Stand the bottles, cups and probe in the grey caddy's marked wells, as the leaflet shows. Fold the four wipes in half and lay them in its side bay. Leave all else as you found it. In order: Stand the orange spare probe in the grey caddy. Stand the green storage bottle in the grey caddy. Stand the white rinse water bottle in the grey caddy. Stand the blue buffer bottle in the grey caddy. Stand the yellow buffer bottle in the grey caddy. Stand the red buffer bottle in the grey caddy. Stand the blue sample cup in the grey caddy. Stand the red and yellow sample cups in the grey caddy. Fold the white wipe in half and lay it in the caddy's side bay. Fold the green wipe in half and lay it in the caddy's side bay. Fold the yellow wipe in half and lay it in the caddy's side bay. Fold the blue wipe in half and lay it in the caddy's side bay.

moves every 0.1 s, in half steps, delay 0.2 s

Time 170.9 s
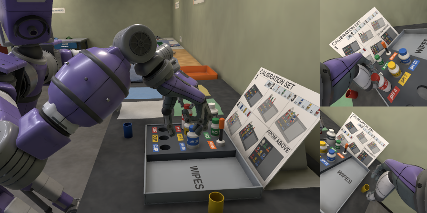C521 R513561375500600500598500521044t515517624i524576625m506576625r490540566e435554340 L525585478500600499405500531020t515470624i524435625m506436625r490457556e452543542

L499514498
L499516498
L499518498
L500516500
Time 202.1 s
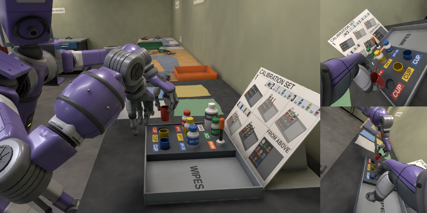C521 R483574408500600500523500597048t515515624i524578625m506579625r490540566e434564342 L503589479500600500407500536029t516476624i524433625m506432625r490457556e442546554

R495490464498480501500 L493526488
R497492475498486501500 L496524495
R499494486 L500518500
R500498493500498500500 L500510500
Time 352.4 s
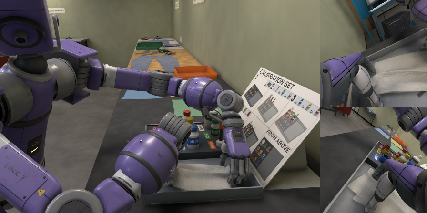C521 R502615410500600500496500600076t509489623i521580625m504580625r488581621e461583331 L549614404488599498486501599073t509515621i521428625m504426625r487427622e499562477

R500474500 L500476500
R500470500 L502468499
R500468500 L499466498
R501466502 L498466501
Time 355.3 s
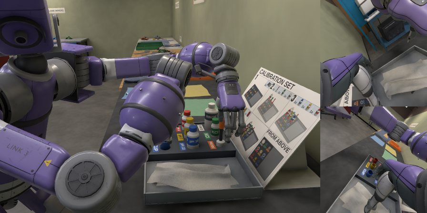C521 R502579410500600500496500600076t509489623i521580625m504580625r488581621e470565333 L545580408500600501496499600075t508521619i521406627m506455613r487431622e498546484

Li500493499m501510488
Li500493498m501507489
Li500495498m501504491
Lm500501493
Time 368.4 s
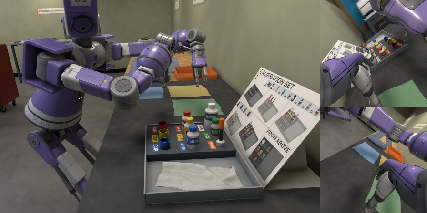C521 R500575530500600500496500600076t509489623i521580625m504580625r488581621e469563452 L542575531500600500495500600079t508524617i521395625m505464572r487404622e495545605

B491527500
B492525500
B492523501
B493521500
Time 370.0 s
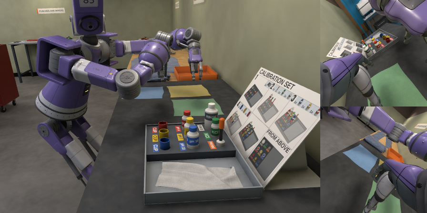C521 R500575557500600500496500600076t509489623i521580625m504580625r488581621e468563480 L542575558500600500495500600079t508524617i521395625m505464572r487404622e495545633

hold
hold
R504506499t506508501i500516500m500516500r500516500 L506508501t507483507i500506501m499482538r500505500
R512516499t506503501i500522500m500522500r500522500 L513516501t507478507i500512501m499446553
R520530497497502500500t505497500i500522499m500523500r500521500 L524530499497502500500t506480505
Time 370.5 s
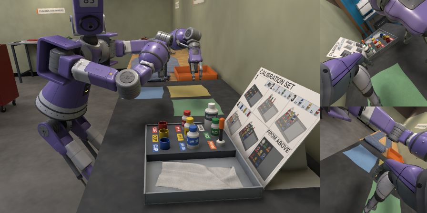C521 R500575557500600500496500600076t509489623i521580625m504580625r488581621e468563480 L542575558500600500495500600079t508524617i521395625m505464572r487404622e495545633

R528540497r500512500 L533538498t502486502i500506499
R534546495497502500500 L537546500497502500500i500500499
R535550494497502500500r500502500 L540548500497502500500t500500499i500498499m500498500
R534550495497502500500 L539550499497502500500t500494501i500506500m500503500
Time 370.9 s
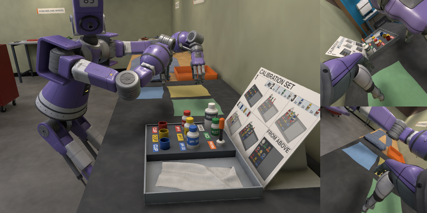C521 R503581557500600499496501600096t515489623i521605624m504605625r487605622e468565481 L546581558500600499496501600075t515500626i521408626m504413625r488409622e496547631

R535552497497502500500 L540550498497502500500t500500499i500502500m499500500
R536550495497502500500 L540550498497502500500t500495500i500504500m500501500
R535550494497502500500 L540548500497502500500t501483499i500509500m500504500
R535550494497502500500 L540548500496502498500t500501500i501500500m500499500
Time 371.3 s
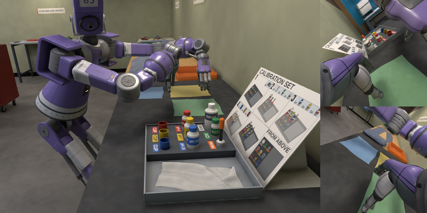C521 R511591556500600497498503600096t515488623i521606624m504606625r487607622e467568483 L554591557500600497498503600069t515495625i521411626m504412625r488409622e498552625

R534550495496504498500 L542548499i500497500
R534548495 L542548499499502498500
R531546495497502500500 L539546499499502498500
R523538498 L529538499499502498500
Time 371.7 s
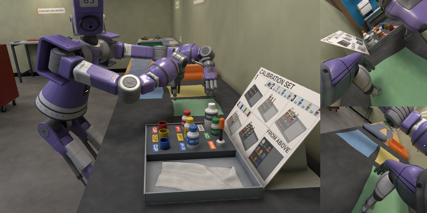C521 R517600555499600495499505600096t515488623i521606624m504606625r487607622e468570487 L561599557500600494499506600061t515489625i521414626m504413625r488409622e500556616

R513530498 L517532500
R507526500499500498500 L510528500499500498500
R503526500 L506528501
R500522500 L503524500500500500500
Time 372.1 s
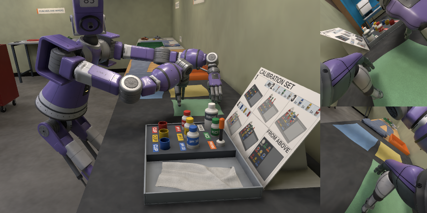C521 R522609554499600494500506600096t515488623i521606624m504606625r487607622e468571490 L568608557500600493500507600071t515496625i521411625m504411625r488409622e502557604

R500516500 L502518499
R500512500 L500514500
R500510500 L500512500
R499508496 L500508497
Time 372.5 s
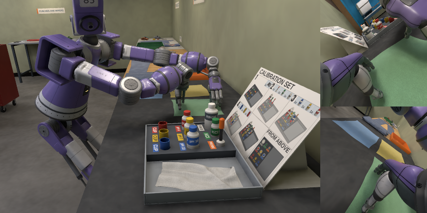C521 R523614554500600493500507600096t515488623i521606624m504606625r487607622e467573491 L569614557500600493501507600071t515496625i521411625m504411625r488409622e502558599

R498506491 L500506493
R501504487 L499504488t500499500
R501502487 L499504486
R501502484m500496501 L501502484
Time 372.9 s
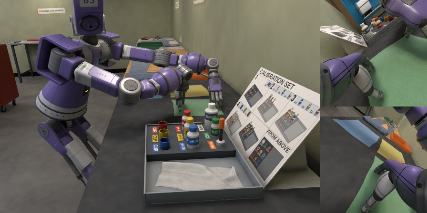C521 R523615553500600493500507600096t515488623i521606624m504608625r487607622e467574491 L569615557500600493501507600072t515498625i521411625m504411625r488409622e502558597

R501502484m500495501 L501502484t500495500
R501502484 L500502483t500494500
R499502486m500494501 L499502486t501494500
R501502487m500494501 L501502487t501494500
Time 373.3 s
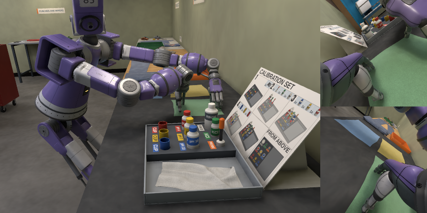C521 R523615550500600494500506600096t515488623i521606624m504610625r487607622e466574489 L569615554500600493500507600074t515500624i521411625m504411625r488409622e502558594

R500502490m500493502 L499502488t501494500
R500502493 L500502490e499496486
R501502494m500493502 Le499496488
Rm501493501 L500502497
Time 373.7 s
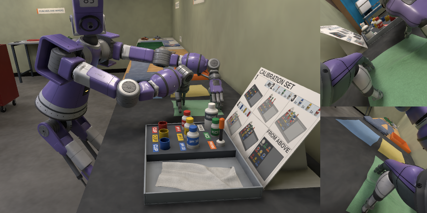C521 R523615548500600494500506600096t515488623i521606624m504608625r487607622e466575487 L569615552500600493501507600070t515496624i521411625m504411625r488409622e502557591

Lt500496501
hold
hold
hold
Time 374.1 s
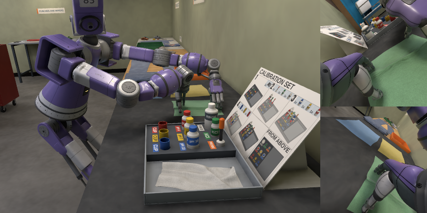C521 R523615548500600494500506600096t515488623i521606624m504606625r487607622e466575487 L569615551500600493501507600070t515495624i521411625m504411625r488409622e502557590

Lt500497500
Rm500495501
R500502503 L500502503t500498500
R500502507 L500502507
R500502510 L501502512
R501504512m500498501e504492505 L501502514
R501502514 L501502514t500502500
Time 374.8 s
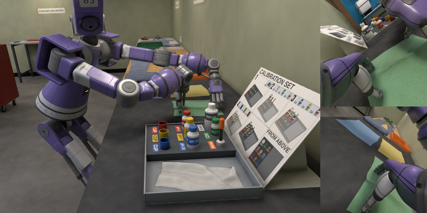C521 R523615548500600494500506600096t515488623i521606624m504604626r487607622e466575487 L569615552500600493501507600068t515494624i521411625m504411625r488409622e502557591

R501500514m500502500 L501500514t500503500
R501494512m500505500 L500492510t500504500
R500488507m500507499 L499484506t500504500
R500482503 L500482503
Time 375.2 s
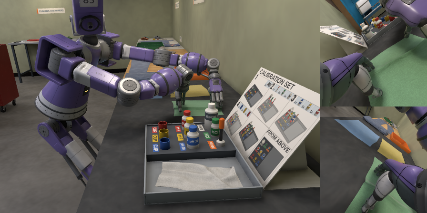C521 R523615550500600494500506600096t515488623i521606624m504599626r487607622e467573488 L569615554500600493501507600066t515492625i521411625m504411625r488409622e502557595

R498484501 L500486500
R500490500 L500492500
R501496502 L502496499
L500498500
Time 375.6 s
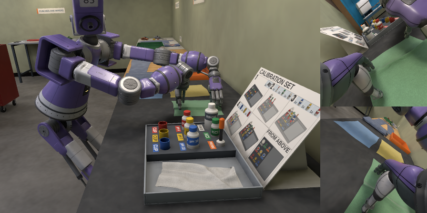C521 R523612551500600493500507600096t515488623i521606624m504606626r487607622e467572489 L569612555500600493500507600070t515496625i521411625m504411625r488409622e502557599

hold
hold
hold
R500500503t500502501i500493501m500498500r500497500 Lt500498500i500503500m500503500r500502500
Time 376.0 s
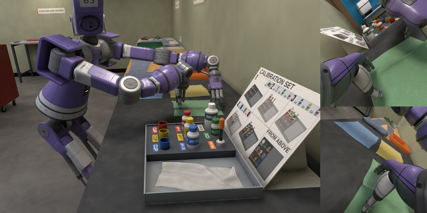C521 R523612551500600493500507600096t515488623i521606624m504606625r487607622e467572489 L569612555500600493501507600070t515496625i521411625m504411625r488409622e502556599

R499500506503502500500t500508501i500488501m500492500r500492500 L500498500t500493500i500505500m500505500r500508500
R500498510t500512501i500486501m500488500r500489500 L498496501503500500500t500496500m500505500r500505500
R500498510504500499500t500513501i500488500m500488500r500489500 L500496503t500496500i500505500m500505500r500505500
R500498510i500495500m500488500r500489500 L500496503t500497500i500505500m500505500r500504500
R500500510504500499500i500496500m500489500r500489500 L500498503502500499500t500496500
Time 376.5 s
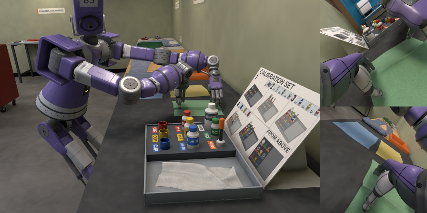C521 R523611552500600494501506600087t515494624i521594625m504599625r488599622e467572489 L569611555500600493501507600061t515491625i521415625m504415625r488415622e502556599

R500500510t500503498i500496500m500495500r500496500 L498496501t500501500i501500500m500500501
R500500510503500500500t500501500i500499500m499500500r500496500 L500498503503500500500t500492500i500505500m500502500
R500498510503500500500t500510500i500493500m500497499 L500498503t500499500i500501500m500501500
R500500510504500499500t500501500i500499500m500498500r500498500 L498498501t500494499i500504499m500503499
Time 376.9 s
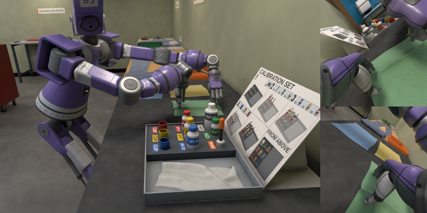C521 R523611555500600497501503600067t515504625i521586625m504585625r488586622e467573490 L569611556500600495501505600054t515489625i521419625m504419625r488419622e502556601

R500502510t500502500i500499500 L500496503503500500500t500502500i500498500m500499500
R499504508503500500500t500508499i500496500m500497500 L500496503m500499500
R499508506t500501500i500501500m500501500
R500510500m500501500 L500498503502500499500t500501500
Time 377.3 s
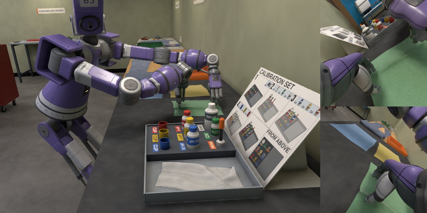C521 R523611557500600499501501600060t515508625i521583625m504584625r488585622e467573491 L568610556500600496501504600048t515484624i521422625m504421625r488419622e502556601

R500510500
R500508500 L500496503503500500500
R500510500 L498496501
R500510500 L498496501
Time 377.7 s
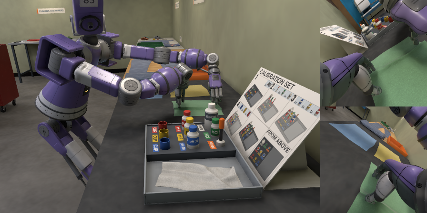C521 R523613557500600500501500600059t515510625i521584626m504584625r488585622e467574491 L568610557500600498501502600052t515487625i521420625m504420625r488419622e502555602

R500510500 L500498503502500499500
R500508500 L500498503503500500500
R500508500 L500498503
R500506500
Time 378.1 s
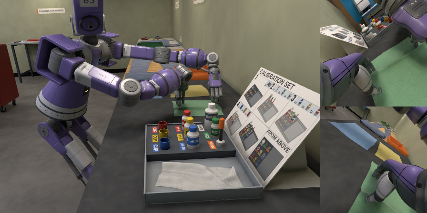C521 R523615557500600500501500600059t515510625i521584625m504584625r488585622e467575492 L568609557500600499501501600052t515487625i521420625m504420625r488419622e502555603

R500506500
Rt500501500
hold
R500504500i500499500r500498500 L500500500
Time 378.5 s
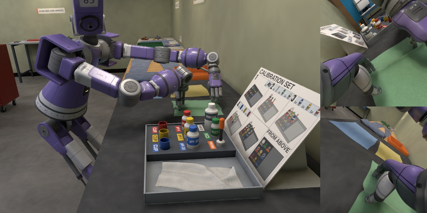C521 R523616557500600500501500600060t515509625i521584625m504584625r488585622e466576492 L568609557500600500501500600052t515487625i521420625m504420625r488419622e503555602

Rt501505500i500497500m500498500r500494500
Rt501510500i500495500m500497500
Rt501512499i500494500m500497500
Rt501509500m500497500r500497500
Ri500496500m500496500r500496500
Ri500496500m500496500r500495500
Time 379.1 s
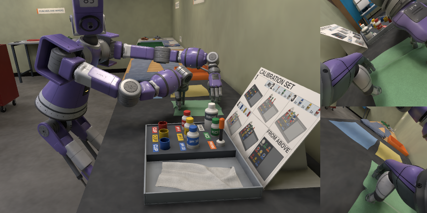C521 R523616557500600500501500600053t515513625i521581626m504582625r488579622e466576492 L568609557500600500501500600052t515487625i521420625m504420625r488419622e503555603

Rt500502500r500495500 L500500500
Ri500497500m500497500r500496500
Rt500505499i500495499m500497500
Rt501519496i500488498m500494499r500498500
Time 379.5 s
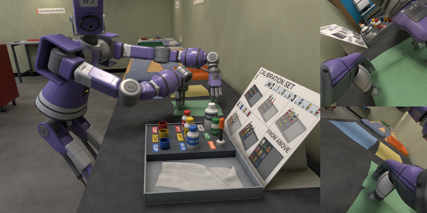C521 R523616558500600500501500600047t515516625i521578626m504578625r488575622e466576492 L568609557500600500501500600052t515487625i521420625m504420625r488419622e503555603

Rt503534490i499479495m500490497
Rt504540484i499476493m500486496r500497500
Rt503529487i500480494m500487497r500494500
Rt502516493i500486496m500490498r500493500
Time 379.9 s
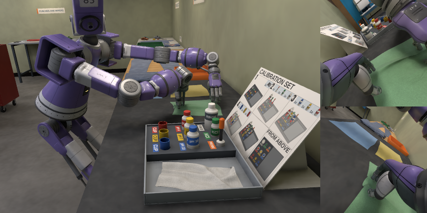C521 R523616558500600500501500600021t516533621i521567624m504571624r488571622e466576492 L568609557500600500501500600052t515487625i521420625m504420625r488419622e503555603

Rt502514494i500484495m500492499r500493500
Rt502514493i499481493m500492498r500494500
Rt502516491i499479492m501491498r500494500
Rt502518491m501491498r500495499
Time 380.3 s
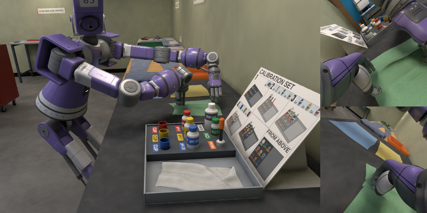C521 R523616558500600500501500600000t517550616i521560624m504560622r488564622e466576492 L568609557500600500501500600052t515487625i521420625m504420625r488419622e503555603

Rt502519490i498478491m501491497r500496499
Rt502520489i498477491m500491497r500496500
Rt502521488i499475490m500491497r500496500 L500500500
hold
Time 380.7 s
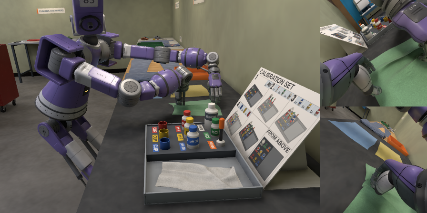C521 R523616558500600500501500600000t518550617i521560625m505556623r488557621e466576492 L568609557500600500501500600052t515487625i521420625m504420625r488419622e503555603

Rt505523487i504475489m501492497r500497500
Rt505523486i503474488m501492497
Rt504524486i502473488m500492497r500498500
Rt503524485m500493497r500498500
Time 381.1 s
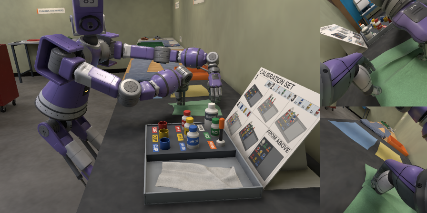C521 R523616558500600500501500600000t516550618i517559625m504553623r488553622e466576492 L568608557500600500501500600052t515487625i521420625m504420625r488419622e503555603

hold
Rt502525485i499472487m501495498r500498500
hold
Rt502525484i499471487m500495498
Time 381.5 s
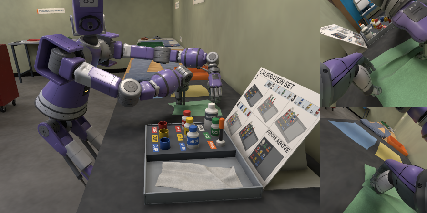C521 R523616558500600500501500600000t518550619i521560626m505548621r488551622e466575492 L568608557500600500501500600052t515487625i521420625m504420625r488419622e503555603

Rr500499500
Rt503526483i499470486m500494497
Rt504523485r500499500
Rr500499500
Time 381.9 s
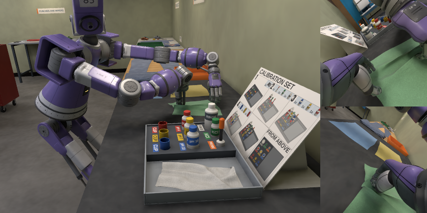C521 R523616558500600500501500600000t516554618i520556625m504546621r488549622e466575492 L568609557500600500501500600052t515487625i521420625m504420625r488419622e503555603

hold
Ri498474487
R497500500 L498500504
R497494500 L494502509
R500484500 L491504514497500500500
R501476502 L489504516
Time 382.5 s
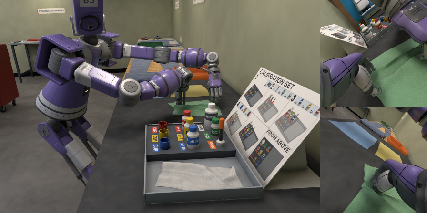C521 R523616557500600500501500600000t516554618i521556626m505546621r488548622e466576492 L568608558500600500501500600052t515487625i521420625m504420625r488419622e502555603

R501476504 L489504518496500501500
R500478510 L489504518496500501500
R500486517500502500500 L489504518494500499500
R500494527e507486510 L489502518
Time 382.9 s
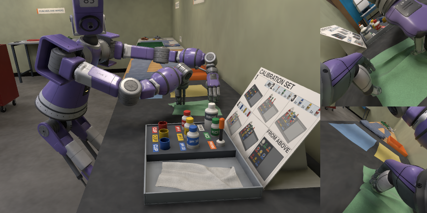C521 R523612558500600500501500600000t516554618i522556626m505546621r488548622e467574492 L566609561500600498501502600052t515487625i521420625m504420625r488419622e501556610

R500500530500502500500r500503500e508484511 L487502519496500501500
R503502530500502500500t504522485i498474487m500496498e507486512 L487504517496500501500
R501504529500504500500t503515491i498479491m500498500r500502500e505490514 L490506517496500501500
R500508527t501508495i499483494m499500501e505492514 L490506517496500501500
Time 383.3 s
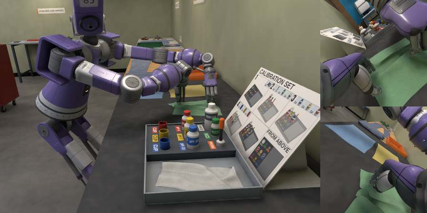C521 R523610562500600500502500600000t516554618i522556626m505546621r488548622e468571494 L564610564501600496501504600052t515487625i521420625m504420625r488419622e499558618

R500508520t500500499i500488497m499503502e503494510 L492506513
R501514512t499492502i500493499m499505503e501496504 L493512508
R501518504t498488503i498498500m500506503e500498500 L497512502
R500520500i499498500e500498497 L498514501
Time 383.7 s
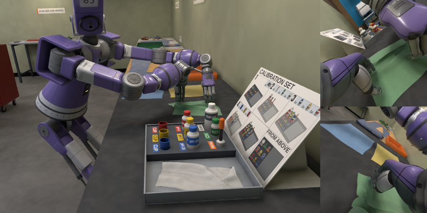C521 R523612568500600499504501600000t516552618i524555626m504546622r488551622e470570497 L561611568500600492501508600052t515487625i521420625m504420625r488419622e498560622

R500516500e499498496 L501512502
R502512499t500506498i499493497m500498499r500496500e500496497 L500510500
R501510502t503523489i498484492m500493496e500496497 L500510500
R501508502t500493503i500497499m500498501r500497500e500494497 L500508500
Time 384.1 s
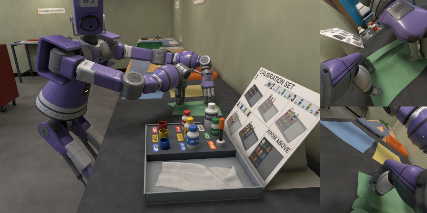C521 R523615568500600500504500600000t515543621i522554627m504551625r488551622e470569497 L561613568500600492501508600052t515487625i521420625m504420625r488419622e497561622

R501508504500502500500t500492504i498498500m500497501e502494499 L501508502
R503506508500504500500t500492504m501497501e502492503 L502504503
R505508514501506502500t501497503e503492508 L505504504
R507506517503506500500t501499502e503492510 L506502505
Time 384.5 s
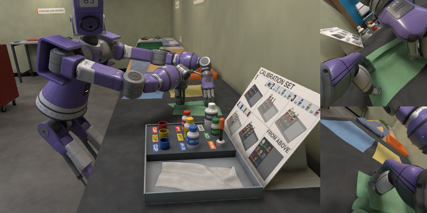C521 R523616569500600500504500600000t514543622i523548625m504548625r488547622e470568496 L561615568500600492501508600052t515487625i521420625m504420625r488419622e497561622

R507506520502506499500t501501502i499499500e503492510 L508502507
R505508521502506499500t501504500i499497499e504494512 L509502508t499501500
R505510521501506502500t501522491i498488495m500495497e502496513 L509502508
R507512520503504500500t504540480i498481490m501490494e503496515 L509502508
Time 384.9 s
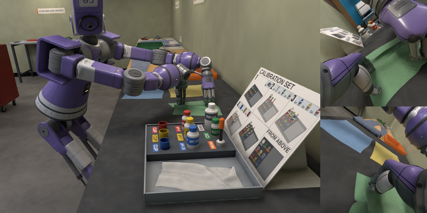C521 R524616571500600501508499600000t516535626i521548625m504547625r488547622e471565498 L562615569500600492501508600051t516486624i521420625m504420625r488419622e498561621

R505510521503504500500t506547473i498477487m501488493e502496513 L509502508
R507510522503506500500m501491495e501498514 L509502508t498502500
R507508522503506500500t507542475e502498516 L509502508
R505508521503504500500i497478487 L508502507
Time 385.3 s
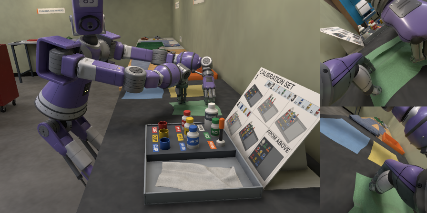C521 R526616575500600501512499599000t514539625i520545624m504542623r488547622e472563500 L563615570500600492501508600051t516486624i521420625m504420625r488419622e498561620

R507508522503504500500t507543475 L509502508t498502500
R505508524503506500500 L509502508
R504508522502506499500 L507502510t498503500
R504508522502506499500 L506502508
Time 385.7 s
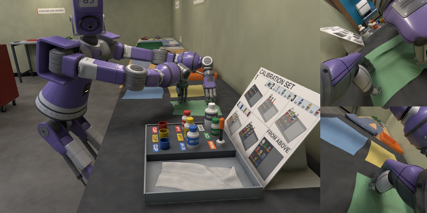C521 R527616578500600502516498599000t514539624i521545624m505542623r488547622e472562503 L564615572500600492501508600051t515486624i521420625m504420625r488419622e499561618

R507508522503504500500 L508502507
R505508521503504500500 L509502508
R505508521503506500500 L509502508t499503500
R504508522503506500500 L509502508
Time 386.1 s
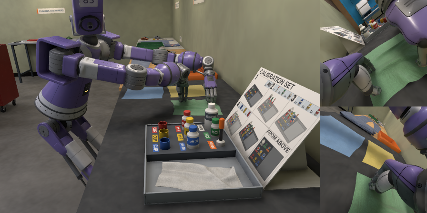C521 R528616581500600503520497598000t514540624i521545624m505542623r488547622e472562507 L565615573500600492501508600051t515486624i521420625m504420625r488419622e499560616

R504508519503504500500 L508502507
R503508518502504499500
R502508513 L504502505
hold
